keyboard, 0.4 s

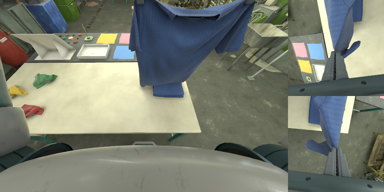R 386 108 482, 0 92 38, 0 -38 92, 2. L -14 107 480, 0 92 39, 1 39 -92, 2. Base. Head 0 58. Camera 1558, 0 85 53, 100 0 0

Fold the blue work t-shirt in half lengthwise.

R> a11 r50 w10 i3 x2 L> a13 r51 w10 i3 x2
